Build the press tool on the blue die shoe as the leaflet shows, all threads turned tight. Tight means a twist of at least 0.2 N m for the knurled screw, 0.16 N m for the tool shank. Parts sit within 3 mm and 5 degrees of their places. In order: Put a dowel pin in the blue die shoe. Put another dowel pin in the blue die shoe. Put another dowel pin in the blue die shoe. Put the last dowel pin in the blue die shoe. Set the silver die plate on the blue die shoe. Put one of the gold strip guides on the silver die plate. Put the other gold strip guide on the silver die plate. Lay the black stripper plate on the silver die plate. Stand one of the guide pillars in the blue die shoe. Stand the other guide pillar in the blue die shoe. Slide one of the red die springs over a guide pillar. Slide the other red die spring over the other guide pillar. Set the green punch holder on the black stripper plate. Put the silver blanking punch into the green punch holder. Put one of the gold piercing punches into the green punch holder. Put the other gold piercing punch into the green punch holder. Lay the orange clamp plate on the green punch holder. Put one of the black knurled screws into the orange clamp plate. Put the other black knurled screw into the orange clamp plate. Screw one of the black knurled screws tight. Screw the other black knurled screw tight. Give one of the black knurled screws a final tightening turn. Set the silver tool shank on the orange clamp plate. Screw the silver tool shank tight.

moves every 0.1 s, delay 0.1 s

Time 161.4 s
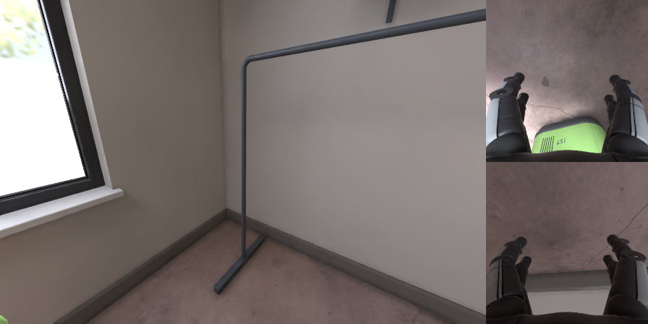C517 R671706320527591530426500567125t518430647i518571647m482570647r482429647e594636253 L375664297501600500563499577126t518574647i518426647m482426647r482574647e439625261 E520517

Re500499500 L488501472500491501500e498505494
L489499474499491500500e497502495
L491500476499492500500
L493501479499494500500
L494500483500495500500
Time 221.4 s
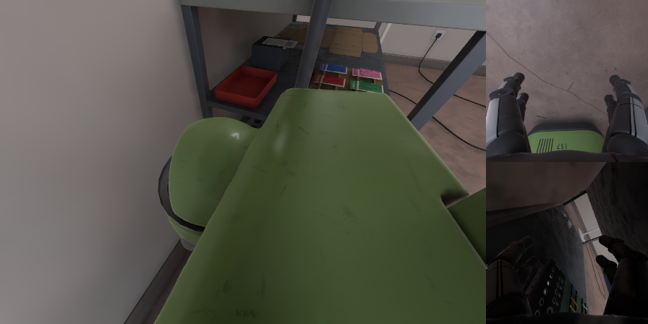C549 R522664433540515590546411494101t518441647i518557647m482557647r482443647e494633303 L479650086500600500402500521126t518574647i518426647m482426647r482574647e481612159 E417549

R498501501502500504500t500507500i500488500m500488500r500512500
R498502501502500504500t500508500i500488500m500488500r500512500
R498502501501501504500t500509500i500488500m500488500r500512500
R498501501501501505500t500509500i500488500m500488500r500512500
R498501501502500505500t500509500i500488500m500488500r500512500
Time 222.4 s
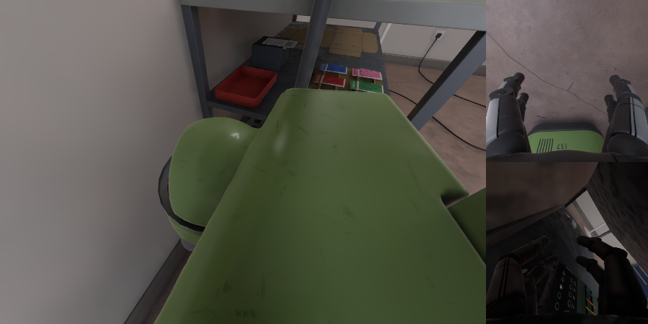C549 R520666434538516591560421489041t518466647i518523647m482523647r482477647e494634303 L479650086500600500402500521126t518574647i518426647m482426647r482574647e481612159 E417549

R496506499502503512500t500504499r500502499e499504500 Le500499500
R495506499502503513500t500503499i500491498m500492498r500509498
R495506499502503514500t500503500i500499500m500499500r500501500
R495506499502504514500
R495506499502504514500t500504501
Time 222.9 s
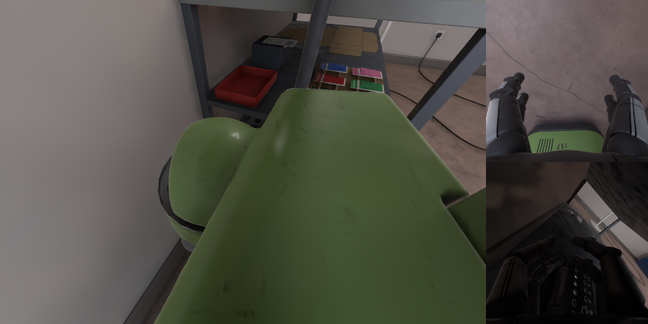C549 R518668434538521590575436483020t518478646i518514646m482514646r482486646e493634303 L479649086500600500402500521126t518574647i518426647m482426647r482574647e481611159 E417549

R496506499502503513500t500501499i500498499m500498499r500502499
R496506499502503513500t500502500i500501500m500501500r500499500
R496506499502503513500
R496505500502503512500
R496505500502503511500
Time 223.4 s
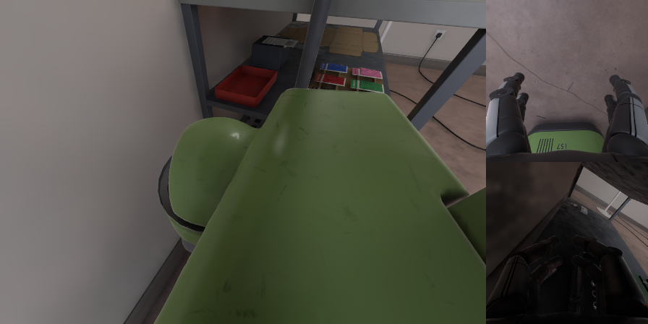C549 R516672433538527588587457476018t518482647i518516646m482516646r482484646e493634304 L479649086500600500402500521126t518574647i518426647m482426647r482574647e481611159 E417549

R496505499502503511500
R496505499502502511500
R497505499502502510500
R498505499501503510500
R497504499501502509500
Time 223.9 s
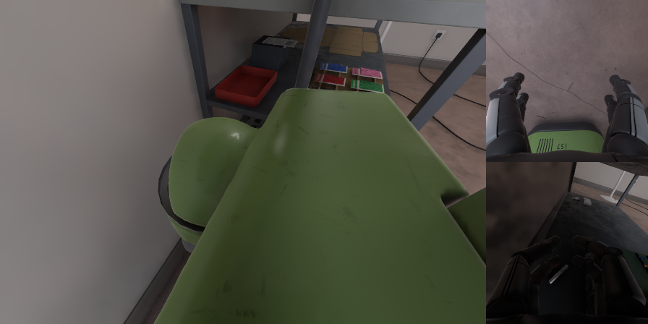C549 R514675433536532588593476470018t518483647i518517646m482517646r482483646e492634304 L479649086500600500402500521126t518574647i518426647m482426647r482574647e481611159 E417549

R497503500501502508500
R498503500501502507500
R498503500501501507500
R498503499501501506500
R498502499501501505500
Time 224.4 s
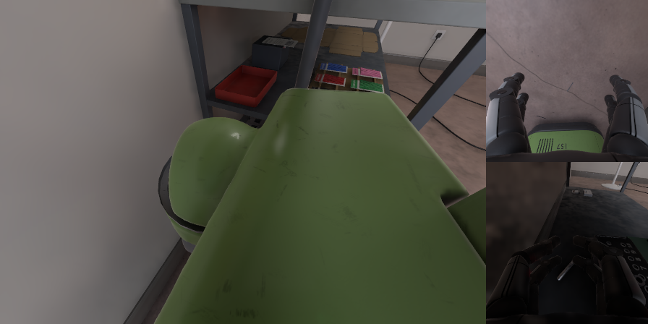C549 R512677433534535587594491467018t518483647i518517646m482517646r482483646e492634304 L479649086500600500402500521126t518574647i518426647m482426647r482574647e481611159 E417549

R498502500501501504500
R499501500501501504500
R499501500500501503500
R500501499500501502500
R500500500
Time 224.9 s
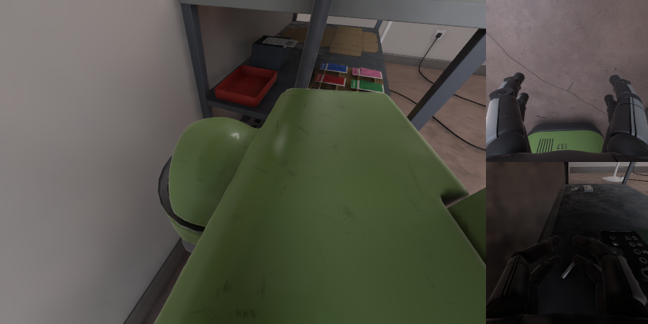C549 R511678433533537587594499465018t518483647i518517646m482517646r482483646e492634304 L479649086500600500402500521126t518574647i518426647m482426647r482574647e481611159 E417549

hold
hold
hold
R500502500499500501500
R500504500497500501500
R500506499496500501500
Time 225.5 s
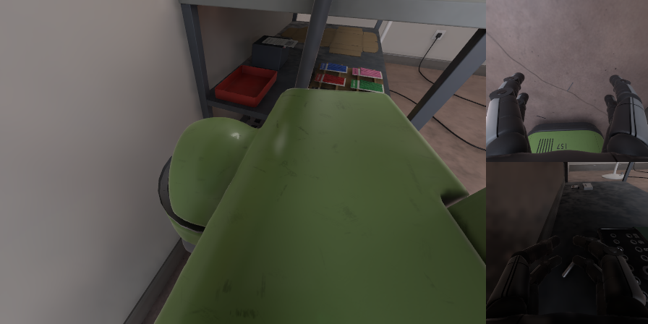C549 R511679433533538586593500464018t518483647i518517646m482517646r482483646e492634304 L479649086500600500402500521126t518574647i518426647m482426647r482574647e481611159 E417549

R500507499496500502500
R501508499495500502500
R501507500496500502500
R500507500497500501500
R500507500
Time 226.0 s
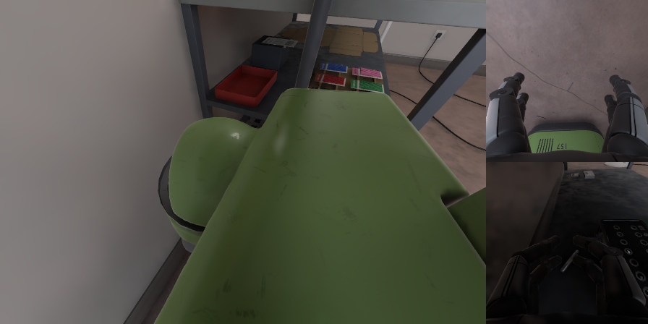C549 R512683432532545583593500464018t518483647i518517646m482517646r482483646e492632306 L479649086500600500402500521126t518574647i518426647m482426647r482574647e481611159 E417549

R500505500
R500505500
R500503500
R500502500
hold
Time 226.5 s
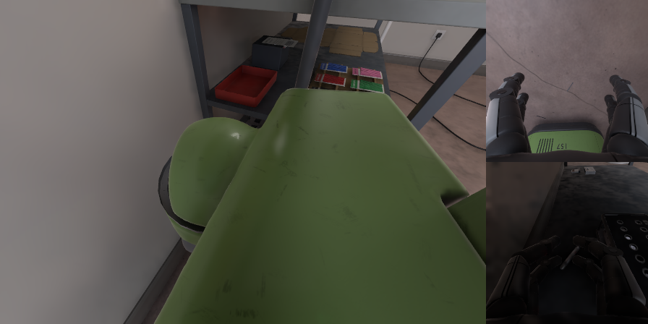C549 R512686432532546583593500464018t518483647i518517646m482517646r482483646e493632307 L479649086500600500402500521126t518574647i518426647m482426647r482574647e481611159 E417549

R500501500
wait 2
R500499500
Rt500503500i500498500m500498500r500502500
Rt500505500i500496500m500496500r500504500
Rt500505500
Rt500505500i500495500m500495500r500504500
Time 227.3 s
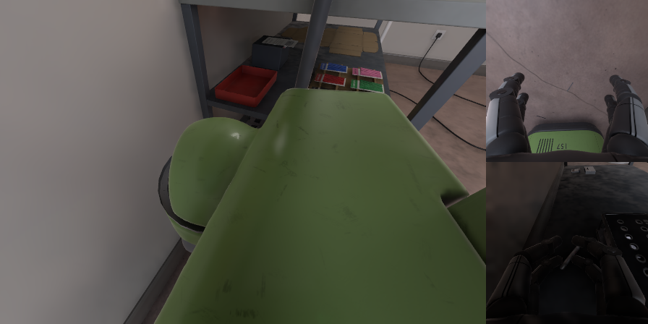C549 R512686432532546583593500464012t518486647i518515646m482515646r482485646e493633308 L479649086500600500402500521126t518574647i518426647m482426647r482574647e481611159 E417549

Rt500505500i500495500m500495500r500504500
Rt500505500m500495500r500504500
Rt500505500i500495500m500501500r500500501
Rt500504500i500495500m500501500r500499500
Ri500495500
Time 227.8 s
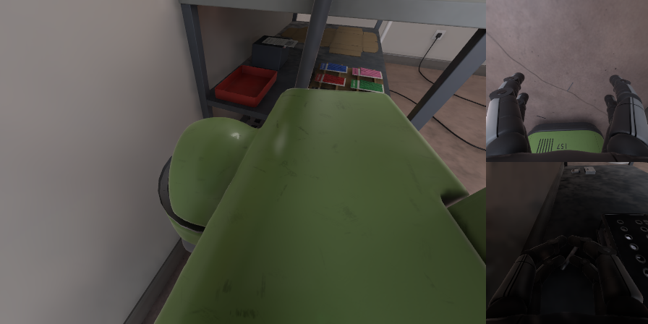C549 R512686432532546583593500464000t518494647i518509647m482511647r482488647e493633308 L479649086500600500402500521126t518574647i518426647m482426647r482574647e481611159 E417549

Rt500502499i500497499m500496499r500505499
Rt500504498i500496498m500493498r500507498
Ri500496497
Rt500504498i500495498m500494498r500506498
Ri500495498
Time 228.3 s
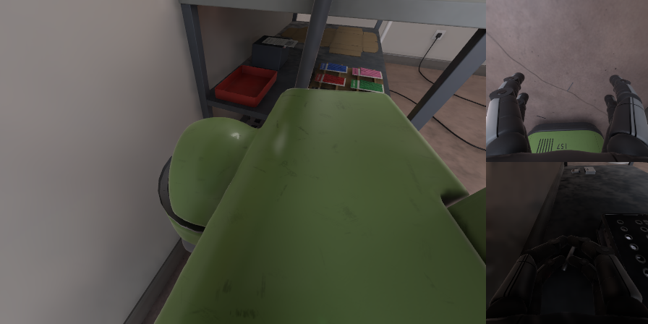C549 R512686432532546583593500464000t518495647i518507646m482509646r482490647e493633308 L479649086500600500402500521126t518574647i518426647m482426647r482574647e481611159 E417549

hold
hold
Rr500505498
hold
hold
R500501500i500496498
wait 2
R500500499
R500499499
R500498500t500503498
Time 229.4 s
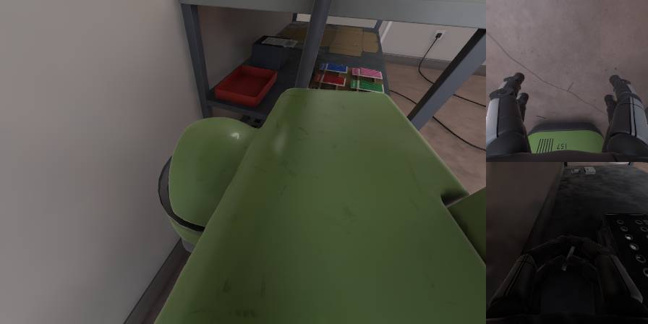C549 R512686432532546583593500464000t518495646i518508646m482509646r482490646e492633308 L479649086500600500402500521126t518574647i518426647m482426647r482574647e481611159 E417549

R500497501
R500496500
R500497500t500502499
R500497501
R500497501
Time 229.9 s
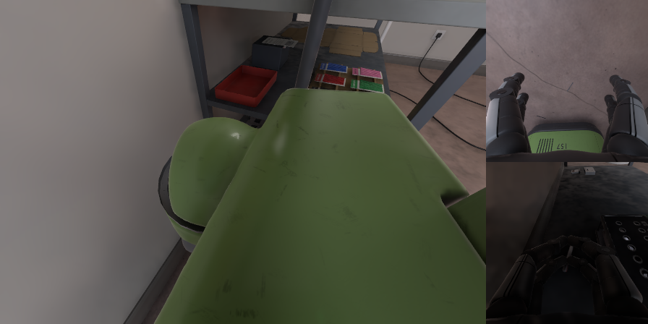C549 R512685432532546583593499464000t518495646i518508646m482507645r482493646e492632307 L479649086500600500402500521126t518574647i518426647m482426647r482574647e481611159 E417549

R500498500
hold
hold
R502499502500499500500i500497498
R503499503500498500500t500499499i500500499m500501500r500500499
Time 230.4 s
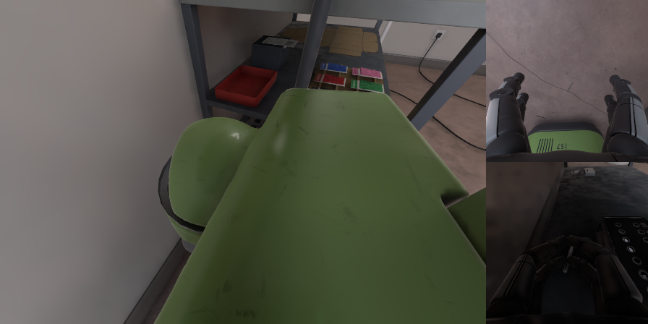C549 R512684432532546583593500464000t518495646i518507646m482507645r482493646e493632307 L479649086500600500402500521126t518574647i518426647m482426647r482574647e481611159 E417549

R503499503t500493500i500506500m500506501r500495501
R501499501t500489500i500509501m500509501r500492501
Rt500490501r500492501
hold
R500502500500498500500
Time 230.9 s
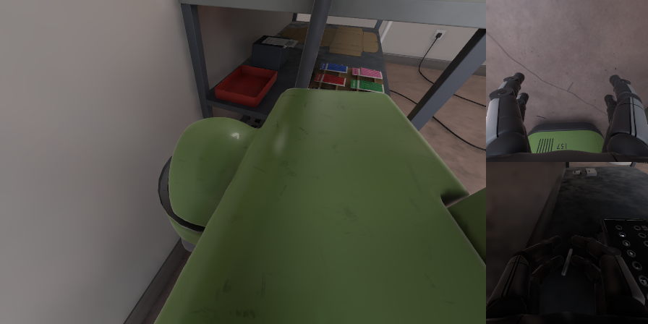C549 R512684433531546583594500466015t518484646i518515647m482514646r482486646e493631308 L479649086500600500402500521126t518574647i518426647m482426647r482574647e481611159 E417549

R500504500
R500505500t500501500i500499500
R500504500500499500500
R500503500
hold
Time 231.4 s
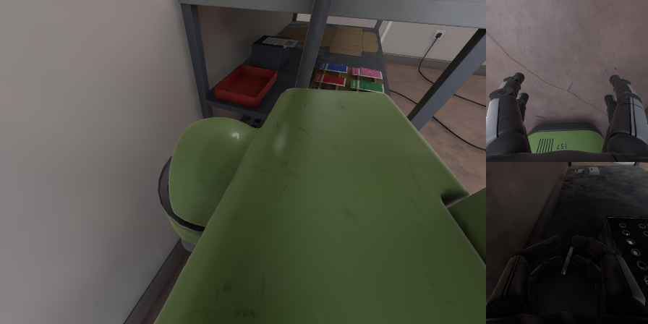C549 R512686433528546584595499468016t518484647i518516647m482516646r482484646e493632308 L479649086500600500402500521126t518574647i518426647m482426647r482574647e481611159 E417549

hold
Rt500503500i500497500m500498500r500502500
Rt500505500i500495500m500495500r500504500
Rt500505500i500495500
Rt500505500i500495500m500495500r500505500
Rt500505500i500495500m500495500r500505500
Rt500505500i500495500m500495500r500505500
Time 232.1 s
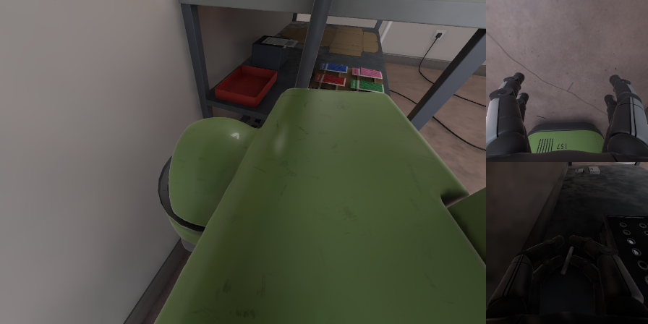C549 R512686433528546584595500468005t518489647i518511647m482511647r482488646e493632308 L479649086500600500402500521126t518574647i518426647m482426647r482574647e481611159 E417549

Rt500505500i500495500m500497500r500505500
Rt500502499i500496498m500495498r500505498
Rt500504498i500492496m500491496r500508496
Rt500501498i500496497m500495497r500505497
hold
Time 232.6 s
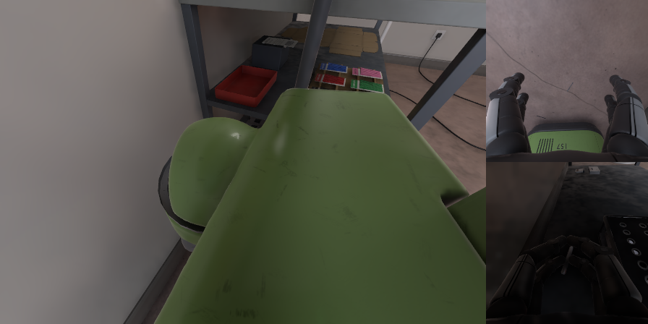C549 R512686433528546584595500468000t518494647i518506647m482509647r482490647e493632308 L479649086500600500402500521126t518574647i518426647m482426647r482574647e481611159 E417549

Rr500504498
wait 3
R500501499
R499501498
R498500496
R498500495500499500500
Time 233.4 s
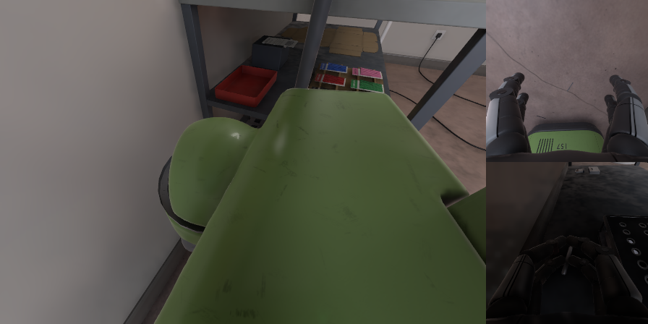C549 R512686433528546584595499468000t518493646i518506646m482509646r482490646e493632308 L479649086500600500402500521126t518574647i518426647m482426647r482574647e481611159 E417549

R498500495
R498500495500499500500
R497500495
R497500495500499500500
R498500496
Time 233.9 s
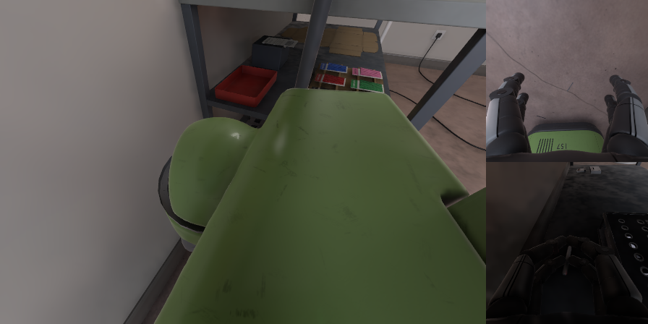C549 R511686430527546584595499470000t518493646i518506646m482509646r482490646e493632305 L479649086500600500402500521126t518574647i518426647m482426647r482574647e481611159 E417549

R498500497500499500500
hold
R499501499
R500501499
hold
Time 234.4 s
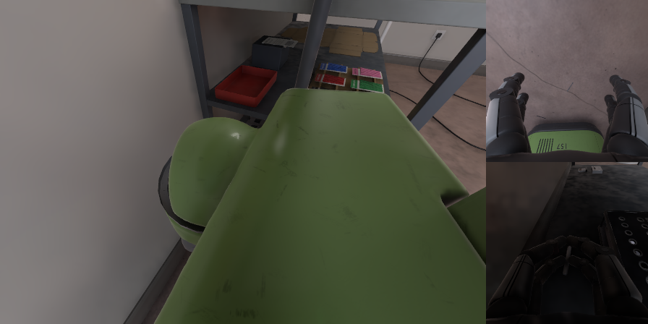C549 R510686429526546585596499471000t518493646i518506646m482509646r482490646e493632303 L479649086500600500402500521126t518574647i518426647m482426647r482574647e481611159 E417549

hold
hold
B500501500
B501503500
B502505500
B502507500
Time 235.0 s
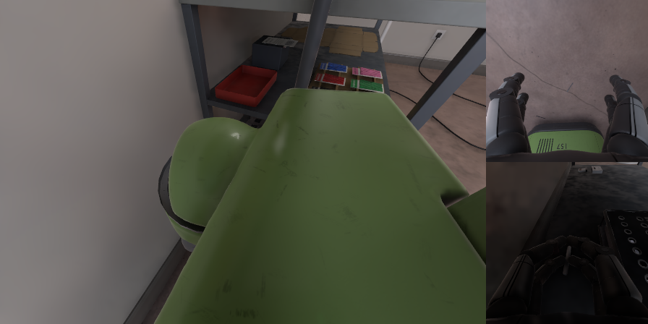C549 R510686429526546585596500471000t518493646i518506646m482509646r482490646e493632303 L479649086500600500402500521126t518574647i518426647m482426647r482574647e481611159 E417549

B503509500
B503511500
B504513499
B504514499
B504514500
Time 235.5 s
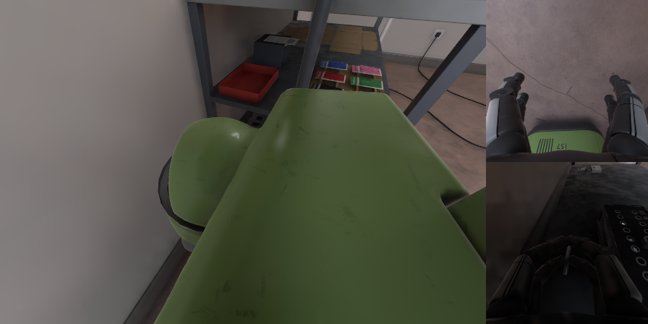C549 R510686429526546585596500471000t518493646i518506646m482509646r482490646e493632304 L479649086500600500402500521126t518574647i518426647m482426647r482574647e481611160 E417549

B504514500
B505515500
B505516500
B505515500
B505514500
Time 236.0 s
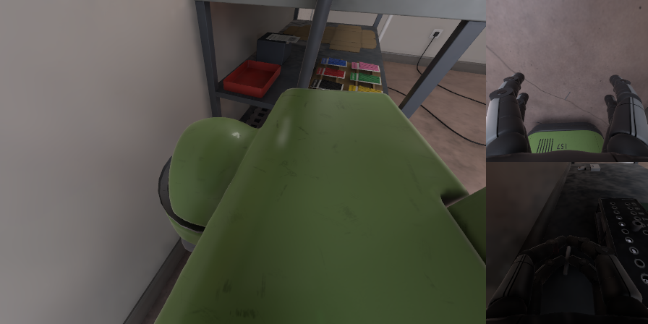C548 R510686429526546585596500471000t518493646i518506646m482509646r482490646e493632304 L479649086500600500402500521126t518574647i518426647m482426647r482574647e481611160 E417549

B506514499
B506514499
B505512500
B503510500
B502507501
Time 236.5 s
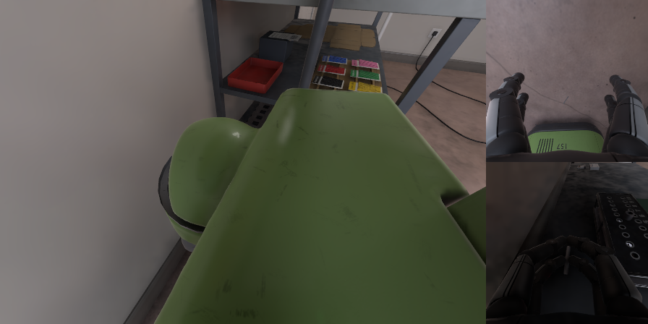C549 R510686429526546585596499471000t518493646i518506646m482509646r482490646e493633303 L479649086500600500402500521126t518574647i518426647m482426647r482574647e481611159 E417549

B501504501
hold
hold
hold
hold
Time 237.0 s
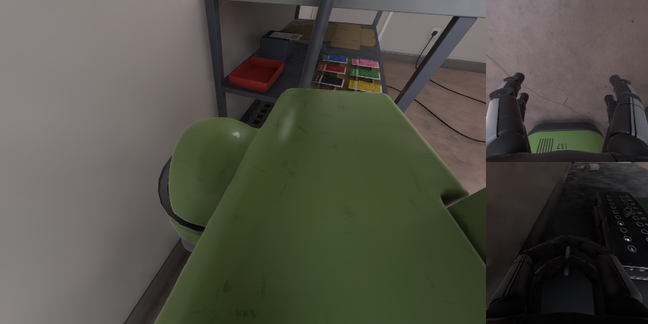C548 R510686429526546585596500471000t518493646i518506646m482508646r482491646e493633303 L479649086500600500402500521126t518574647i518426647m482426647r482574647e481611159 E417549

R500502500
hold
hold
hold
hold
R500503500
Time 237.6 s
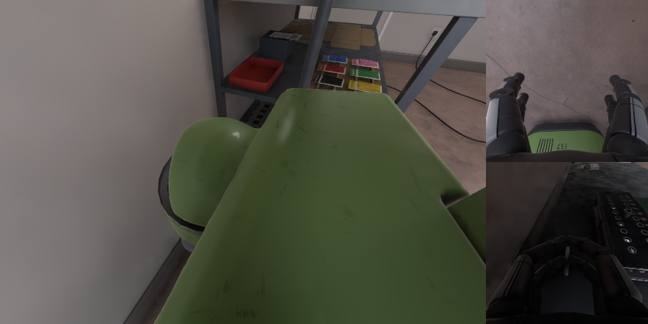C549 R510686429526546585596500471000t518493646i518506646m482508646r482491646e493633303 L479649086500600500402500521126t518574647i518426647m482426647r482574647e481611159 E417549

R500504500
R500504499
R501504497
R502504495
R503504492
R504504491
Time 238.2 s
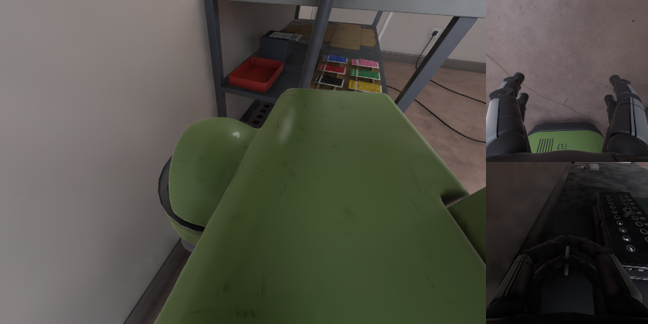C548 R510686428526546585596500471000t518493646i518506646m482508646r482491646e493633302 L479649086500600500402500521126t518574647i518426647m482426647r482574647e481611159 E417549

R504504491
R504504492
R503504493
R502504495
hold
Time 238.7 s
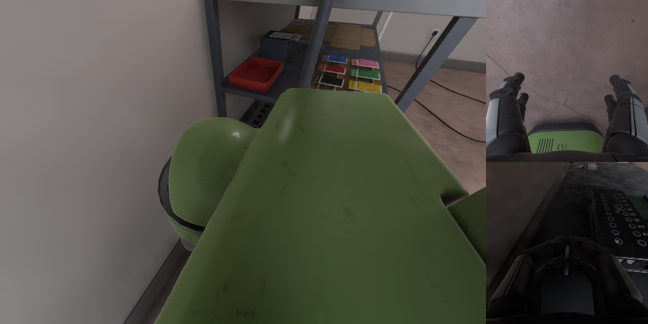C548 R512686424526546585596500471000t518493646i518506646m482508646r482491646e493633299 L479649086500600500402500521126t518574647i518426647m482426647r482574647e481611159 E417549

hold
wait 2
B500501500
B500503500
B500505500
B500506500
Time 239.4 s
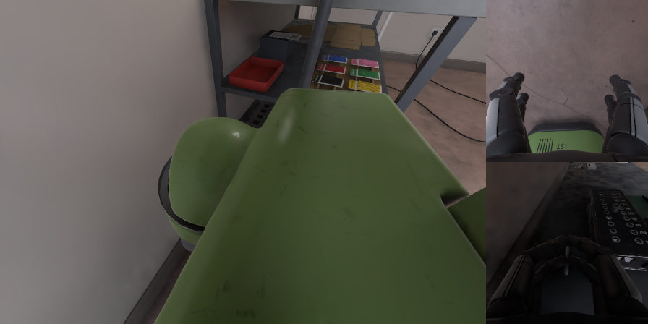C548 R512686424526546585596500471000t518493646i518506646m482508646r482491646e493633298 L479649086500600500402500521126t518574647i518426647m482426647r482574647e481611159 E417549

R500504499 B500507500
B500507500
B500508500
B500509500
B500511499
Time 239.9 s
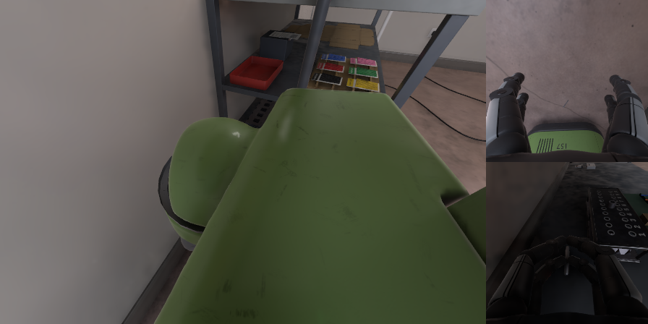C548 R512686424526546585596500471000t518493646i518506646m482508646r482491646e493633298 L478650087500600501402500521126t518574647i518426647m482426647r482574647e480611160 E417549

B500511498
B501511498
B501511499
B500511500
B499510501
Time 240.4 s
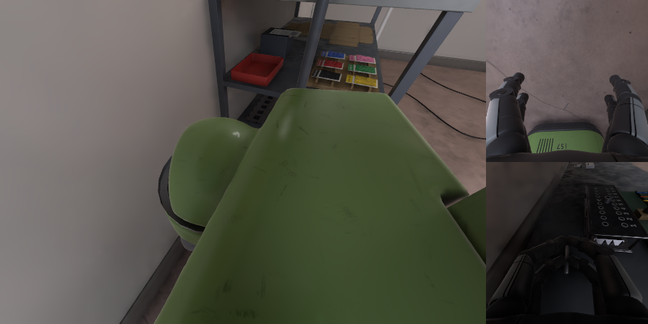C549 R513686424526546585596499471000t518493646i518506646m482508646r482490646e494632298 L479649086500600500402500521126t518574647i518426647m482426647r482574647e481611159 E417549

B500509500
B500509500
B500508500
B500506500
B500504500
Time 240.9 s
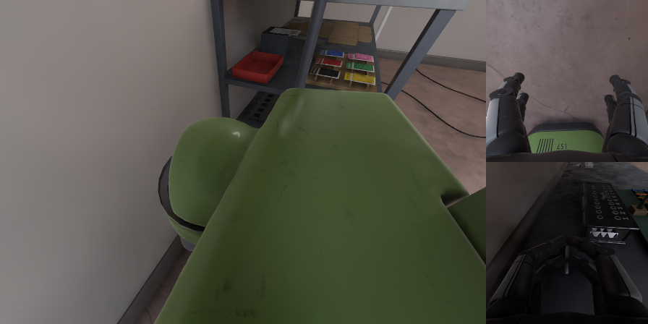C548 R513686424526546585596499471000t518493646i518506646m482508646r482490646e494633298 L479649086500600500402500521126t518574647i518426647m482426647r482574647e481611159 E417549

R500503499 B500503500
hold
B500501500
B500502500
B500505500
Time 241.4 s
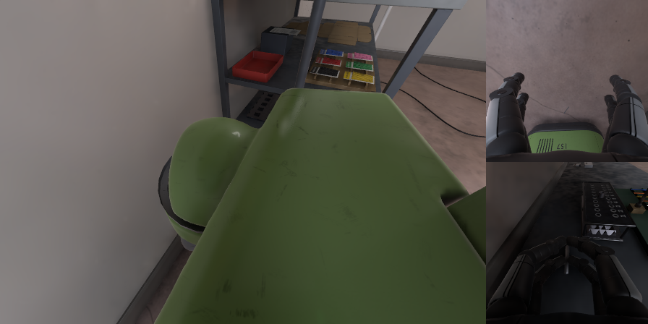C549 R513686424526546585596499471000t518493646i518506646m482508646r482490646e494633298 L479649086500600500402500521126t518574647i518426647m482426647r482574647e481611159 E417549

B500508500
B500511500
B500512500
B500513500
B500514500
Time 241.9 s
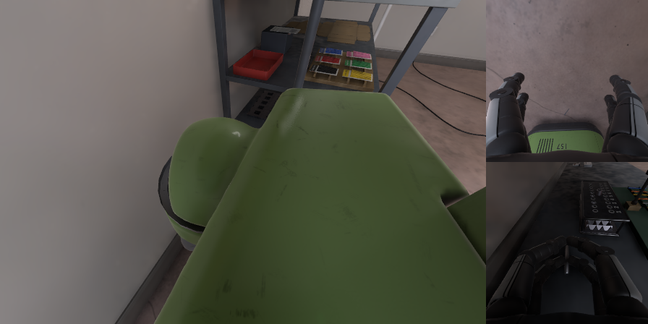C549 R513686424526546585596500471000t518493646i518506646m482508646r482490646e494633298 L479649086500600500402500521126t518574647i518426647m482426647r482574647e481611159 E417549

B500515500
B500516500
B500515500
B500514500
B500512501
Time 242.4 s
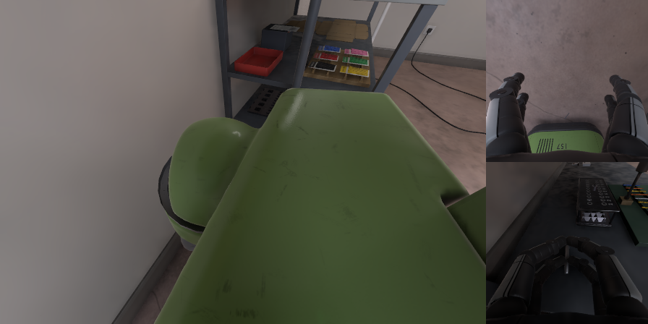C548 R513686424526546585596500471000t518493646i518506646m482508646r482490646e494633298 L479649086500600500402500521126t518574647i518426647m482426647r482574647e481611159 E417549

B500510501
B500508500
B500505499
hold
hold
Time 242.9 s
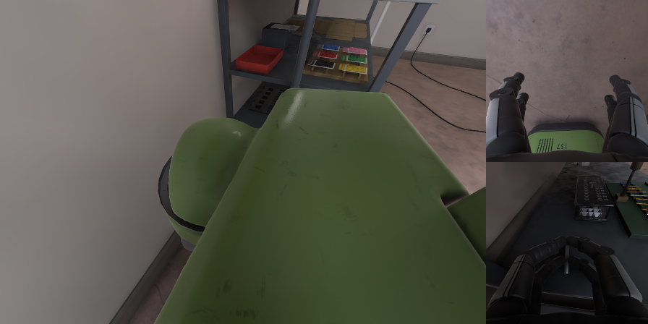C548 R513686424526546585596499471000t518493646i518506646m482508646r482490646e494633298 L479649086500600500402500521126t518574647i518426647m482426647r482574647e481611159 E417549

R500501500500500500500
B500501500
B501504500
B501507500
B502510500
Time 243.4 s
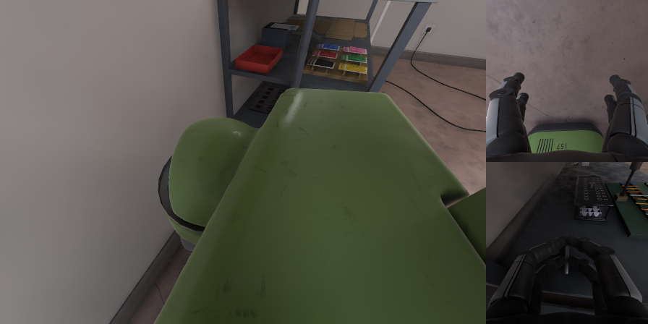C549 R512686424526546585596500471000t518493646i518506646m482508646r482490646e493632298 L479649086500600500402500521126t518574647i518426647m482426647r482574647e481611159 E417549

B502512500
B503514500
B503514500
B502513500
B502511500
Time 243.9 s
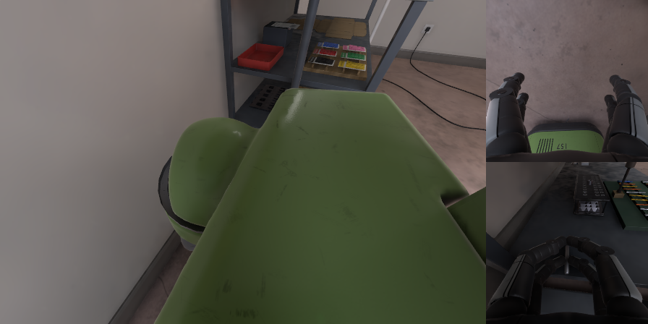C549 R513686424526546585596499471000t518493646i518506646m482508646r482490646e494633298 L479649086500600500402500521126t518574647i518426647m482426647r482574647e481611159 E417549

B502508500
B501505500
hold
hold
hold
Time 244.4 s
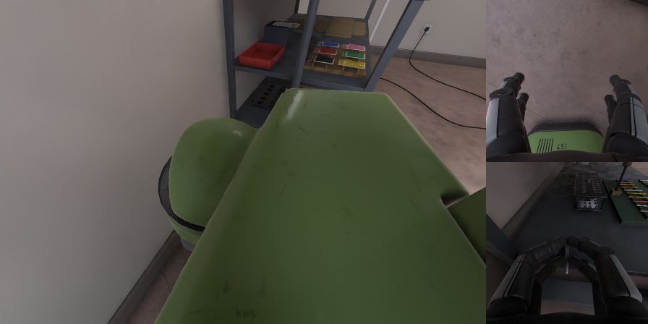C549 R513686424526546585596500471000t518493646i518506646m482508646r482490646e494633298 L479649086500600500402500521126t518574647i518426647m482426647r482574647e481611159 E417549

R500501499
R499501498
R499501497
R499501497
R499501497
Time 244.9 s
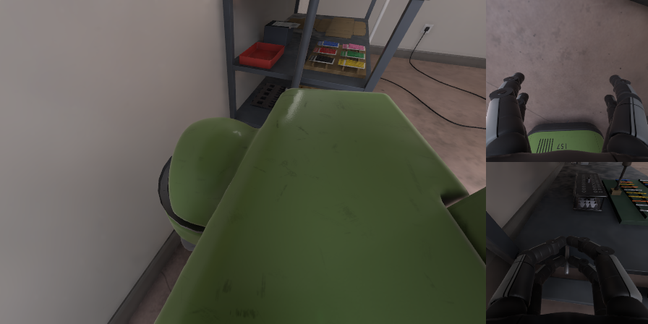C549 R512686423526546585596500471000t518493646i518506646m482508646r482490646e494633297 L479649086500600500402500521126t518574647i518426647m482426647r482574647e481611159 E417549

hold
hold
R500501499
Rt500498500i500501500m500500499r500501500
Rt500492500i500508500m500507500r500494500
